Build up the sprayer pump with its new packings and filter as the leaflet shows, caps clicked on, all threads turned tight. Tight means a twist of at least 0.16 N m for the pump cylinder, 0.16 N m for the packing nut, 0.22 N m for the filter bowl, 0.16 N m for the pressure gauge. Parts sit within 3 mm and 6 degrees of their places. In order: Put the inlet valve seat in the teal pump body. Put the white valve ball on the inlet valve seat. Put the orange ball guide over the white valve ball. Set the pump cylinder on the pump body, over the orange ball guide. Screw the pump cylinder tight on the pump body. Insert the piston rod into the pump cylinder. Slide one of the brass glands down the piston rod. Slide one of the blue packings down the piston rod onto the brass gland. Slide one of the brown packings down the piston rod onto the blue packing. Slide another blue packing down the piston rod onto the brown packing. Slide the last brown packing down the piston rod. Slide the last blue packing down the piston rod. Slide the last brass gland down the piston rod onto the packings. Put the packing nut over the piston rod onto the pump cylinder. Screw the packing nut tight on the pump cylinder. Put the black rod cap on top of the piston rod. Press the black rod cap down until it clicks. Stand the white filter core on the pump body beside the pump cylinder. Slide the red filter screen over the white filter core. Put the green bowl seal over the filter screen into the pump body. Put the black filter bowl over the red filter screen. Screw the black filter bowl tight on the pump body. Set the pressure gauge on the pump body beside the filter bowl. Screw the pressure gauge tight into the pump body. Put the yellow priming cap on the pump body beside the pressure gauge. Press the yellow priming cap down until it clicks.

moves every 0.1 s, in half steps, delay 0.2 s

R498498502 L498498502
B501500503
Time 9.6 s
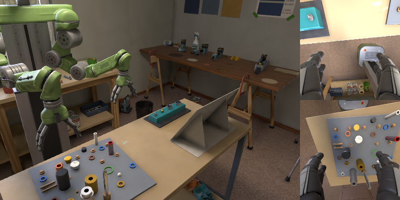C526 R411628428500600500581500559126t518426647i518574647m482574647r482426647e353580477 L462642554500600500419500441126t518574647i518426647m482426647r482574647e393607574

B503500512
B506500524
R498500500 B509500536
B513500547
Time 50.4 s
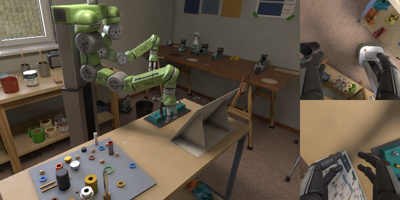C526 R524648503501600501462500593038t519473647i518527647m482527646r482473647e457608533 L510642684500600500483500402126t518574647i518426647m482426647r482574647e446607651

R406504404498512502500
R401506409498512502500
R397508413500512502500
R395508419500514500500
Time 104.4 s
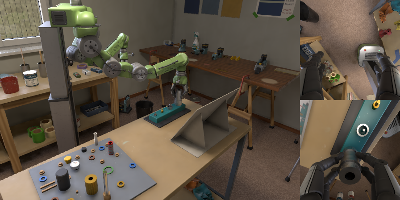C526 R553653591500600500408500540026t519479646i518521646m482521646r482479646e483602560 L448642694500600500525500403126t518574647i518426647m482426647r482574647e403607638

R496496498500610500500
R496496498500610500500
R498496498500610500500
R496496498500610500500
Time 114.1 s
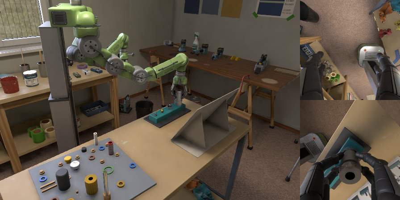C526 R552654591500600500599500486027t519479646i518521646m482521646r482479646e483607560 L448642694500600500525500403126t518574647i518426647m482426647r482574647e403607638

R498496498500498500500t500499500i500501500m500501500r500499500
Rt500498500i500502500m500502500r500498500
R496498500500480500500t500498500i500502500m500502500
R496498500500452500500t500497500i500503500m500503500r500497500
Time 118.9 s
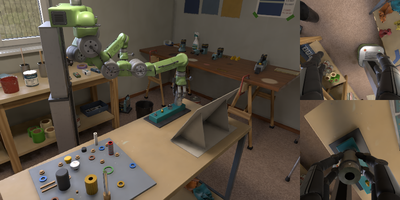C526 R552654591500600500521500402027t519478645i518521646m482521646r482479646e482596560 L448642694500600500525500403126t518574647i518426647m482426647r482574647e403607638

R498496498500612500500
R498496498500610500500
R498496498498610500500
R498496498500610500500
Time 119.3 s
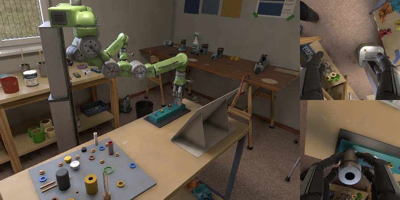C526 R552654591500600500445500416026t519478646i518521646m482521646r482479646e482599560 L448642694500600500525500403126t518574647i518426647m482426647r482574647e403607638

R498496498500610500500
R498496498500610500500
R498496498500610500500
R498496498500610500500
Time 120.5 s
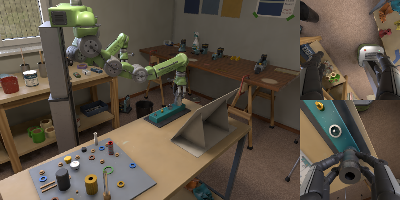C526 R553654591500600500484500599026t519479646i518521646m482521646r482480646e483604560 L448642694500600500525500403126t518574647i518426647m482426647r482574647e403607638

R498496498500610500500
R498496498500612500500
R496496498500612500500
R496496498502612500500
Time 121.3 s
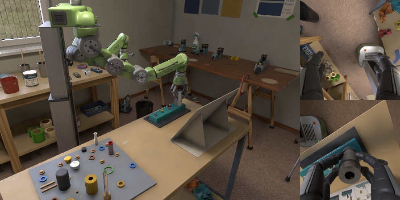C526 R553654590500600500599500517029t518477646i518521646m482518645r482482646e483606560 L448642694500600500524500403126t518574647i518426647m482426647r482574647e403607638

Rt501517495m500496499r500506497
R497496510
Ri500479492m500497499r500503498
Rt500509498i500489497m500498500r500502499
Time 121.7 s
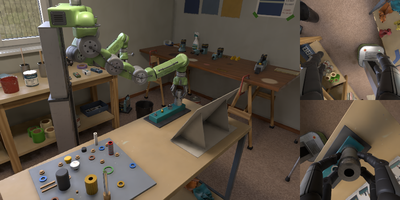C526 R553654589500600501599500487034t518473647i518524646m482513644r482487645e483607560 L448642694500600500524500403126t518574647i518426647m482426647r482574647e403607638

Rt499500500i500500501m500499500r500500499
Rt500499500i500501500m500501500r500499500
Rt500499500i500502500m500502500r500498500
Rt500499500i500502500m500503500r500497500
Rt500498500i500503500m500504500r500496500
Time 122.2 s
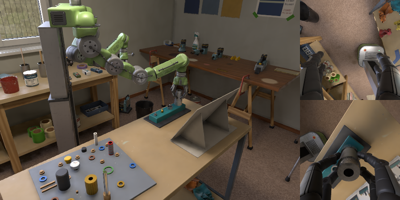C526 R553654589500600500599500487038t518471647i518525647m482513644r482487645e483606560 L448642694500600500524500403126t518574647i518426647m482426647r482574647e403607638

Rt500497500i500503500m500512502r500487501
Rt500497499i500503500m500512502r500482501
Rm500510502r500479502
Rt500501500m500506501r500486501
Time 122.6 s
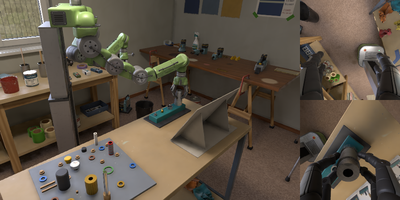C526 R553654589500600500599500486042t518469647i518527647m482516644r482486645e483606560 L448642694500600500524500403126t518574647i518426647m482426647r482574647e403607638

Rt500503501r500498501
Rt501504500r500504500
hold
hold
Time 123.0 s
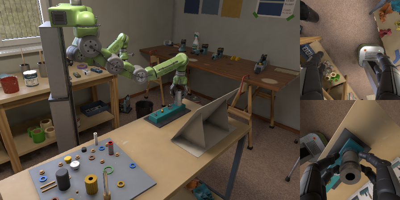C526 R552654592500600500599500486045t518468647i518529647m482528646r482465647e483606561 L448642695500600500525500403126t518574647i518426647m482426647r482574647e403607638

hold
R498476500t500504500i500495500m500495500r500505500
R498448498
R499414494t500504500i500495500r500505500
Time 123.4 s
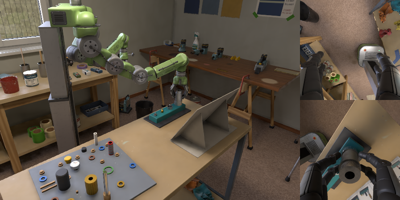C526 R553654591500600500599500486043t519471646i518529647m482529646r482470647e483606560 L448642694500600500525500403126t518574647i518426647m482426647r482574647e403607638

R499396486t500504500i500495500m500496500r500505500
R504392456500498500500t500502499i500497499r500503499
R508404424t500506498i500490497m500490497r500510497
R509424394t499500500i500499500m500499500r500501500
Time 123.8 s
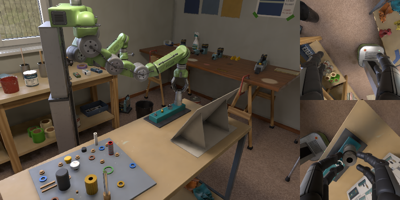C526 R553639590500600500599500486032t519476646i518524647m482524646r482475647e485601561 L448642694500600500525500403126t518574647i518426647m482426647r482574647e403607638

R506442378t500505499i500492498m500493498r500508498
R503458372t500499502i500504502m500503502r500497502
R499466369t500502500i500497500m500497500r500503500
R493474369t500498501i500505501m500504501r500496501
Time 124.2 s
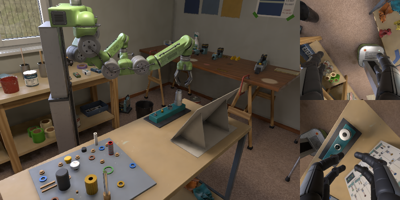C526 R555622571500600501599500487024t518479645i518518645m482519645r482481645e485588551 L448642694500600500525500403126t518574647i518426647m482426647r482574647e403607638

R489480369r500497501
R483486368498498500500
R479488370
R475492369
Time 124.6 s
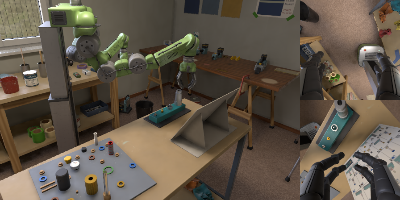C526 R554617543500600501599500487025t519479646i518520646m482520646r482480646e482582537 L448642694500600500525500403126t518574647i518426647m482426647r482574647e403607638

R471494371
R465496373
R461498374500498502500
R454500376
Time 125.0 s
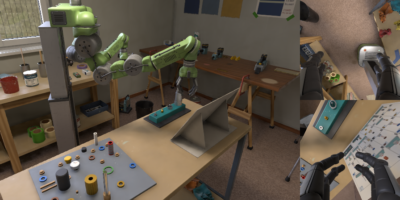C526 R550615516501600501599500488027t519479646i518522646m482521646r482479647e478581525 L448642694500600500525500403126t518574647i518426647m482426647r482574647e403607638

R450500377
R446502381498500500500
R442504383e468480455 Le502502500
R438506384
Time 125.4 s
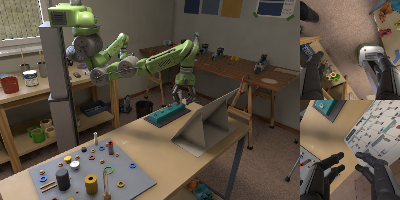C526 R541615489500600501599500489027t519479646i518522646m482521646r482479647e473580513 L448642694500600500525500403126t518574647i518426647m482426647r482574647e403607638

R435506388
R429510390
R427508391498498500500
R423510395
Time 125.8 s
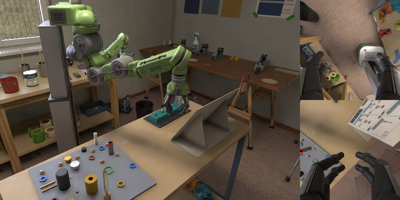C526 R529617465500600501599500489027t519479646i518522646m482521646r482479647e466577503 L448642694500600500525500403126t518574647i518426647m482426647r482574647e403607638

R418510399
R412512402
R410514404
R407516408
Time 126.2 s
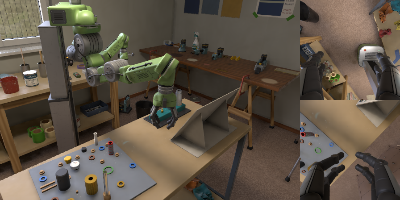C526 R513619442500600501599500490027t519479646i518522646m482521646r482479647e460578493 L448642694500600500525500403126t518574647i518426647m482426647r482574647e403607638

R405518412498498500500
R401520417
R398524421
R396526425
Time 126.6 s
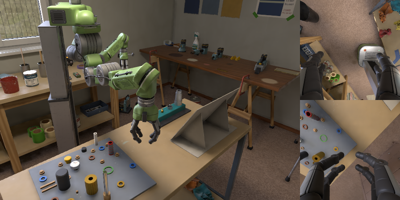C526 R494623422500600501600500490027t519479646i518522646m482521646r482479647e453579484 L448642694500600500525500403126t518574647i518426647m482426647r482574647e403607638

R395530431
R399534439500498502500
R410538448
R437536466
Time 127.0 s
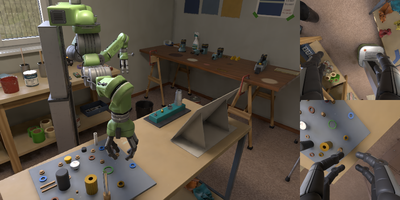C526 R473629405501600501600500491027t519479646i518522646m482521646r482478647e444581475 L448642694500600500525500403126t518574647i518426647m482426647r482574647e404607638

R463532483
R484518495
R496506500498500500500
R500498502
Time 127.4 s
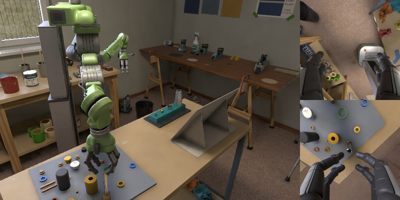C526 R459637397500600501600500492027t519479646i518522646m482521646r482478647e438584470 L448642694500600500525500403126t518574647i518426647m482426647r482574647e404607638

hold
hold
hold
R498498504
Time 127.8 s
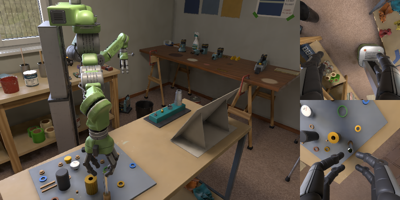C526 R458638397500600501600500492027t519479646i518522646m482521646r482478647e438585470 L448642694500600500525500403126t518574647i518426647m482426647r482574647e404607638

R499498506
hold
hold
hold
R498516502
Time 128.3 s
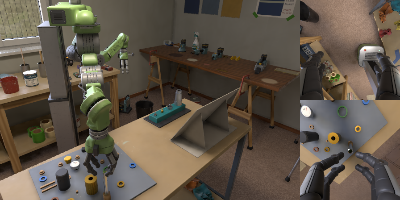C526 R459638397500600501600500492027t519479646i518522646m482521646r482478647e438585471 L448642694500600500525500403126t518574647i518426647m482426647r482574647e404607638

R500536502
R500554502498502500500
R500560500
R498560502
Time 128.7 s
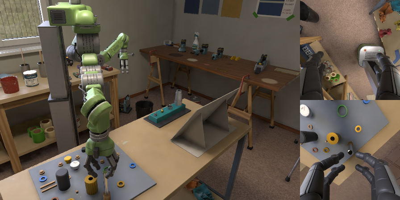C526 R459640397500600501600500492027t519479646i518522646m482521646r482478647e438587471 L448642694500600500525500403126t518574647i518426647m482426647r482574647e404607638

R498552502
R498542502
R498530502
R498514502
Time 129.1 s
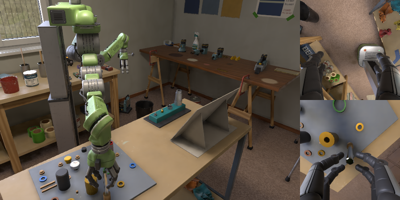C526 R459654397500600500600500491027t519479646i518522646m482521646r482478647e438594471 L448642694500600500525500403126t518574647i518426647m482426647r482574647e404607638

hold
R500498502500500498500
hold
R498498502
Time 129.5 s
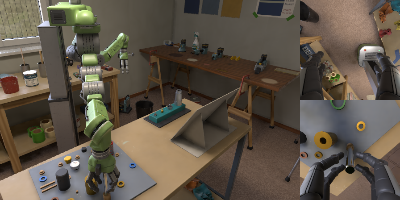C526 R459658397500600500600500491027t519479646i518522646m482521646r482478647e438596472 L448642694500600500525500403126t518574647i518426647m482426647r482574647e404607638

Rt500502500i500498500m500498500r500503499
Rt500508500i500493500m500493500r500506499
R498498502t500504500i500491500m500496500r500505500
Rt500504500i500496500m500496500r500504500
Rt500504500i500496500m500496500r500504500
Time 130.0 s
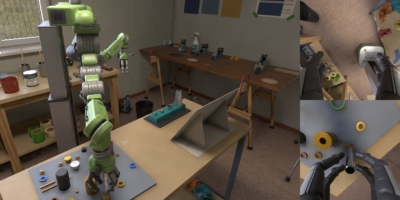C526 R459658397500600500600500491025t519480646i518521646m482520646r482480646e438596472 L448642694500600500525500403126t518574647i518426647m482426647r482574647e404607638

Ri500497500r500505500
Rt500502499i500496499m500497499r500503499
Rt500507497i500487495m500490496r500510496
Rt500512494i500480491m500483492r500517492
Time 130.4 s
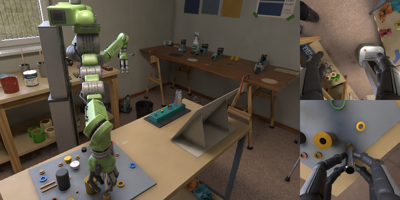C526 R459658397500600500600500491013t519486647i518515647m482514646r482486646e437596472 L448642694500600500525500403126t518574647i518426647m482426647r482574647e404607638

Rt500514494i500479490m500483492r500517492
Rr500512494
Rt500515493i500479490m500488494r500512494
Rt500514494m500488495
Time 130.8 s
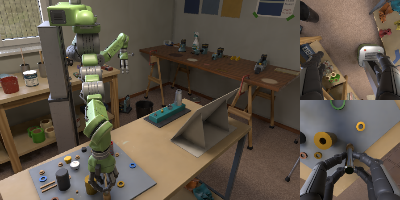C526 R459659397500600500600500491010t519487646i518513646m482506643r482494643e437596472 L448642694500600500525500403126t518574647i518426647m482426647r482574647e404607638

Ri500480491m500489495r500511495
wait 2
R498494502t500513495i500481492m500490496
R498476502r500510496
R500452502t500512495i500482492m500491496r500509496
R513426509i500483492m500492496r500508496
R530410521t500510496i500485494m500494497r500507497
R559414539t500509496i500486494m500495497r500506497
